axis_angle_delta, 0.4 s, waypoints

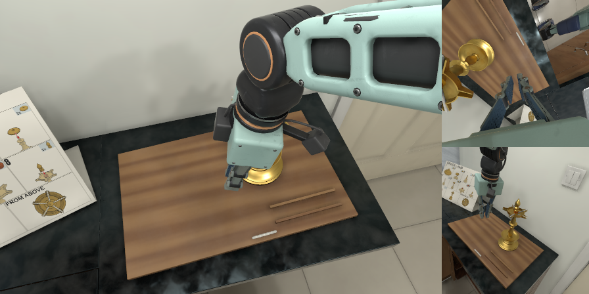R 443 86 199, 5 18 -98, -98 21 -1, 14. Base. Camera 206 119 657, 55 -4 -83, -14 -99 -5

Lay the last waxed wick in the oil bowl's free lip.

position: -5.4 -2.2 -9.0; rotation: -0.51 0.09 0.85 13.6; gripper: 1.3
base: 0.0 0.0 0.0
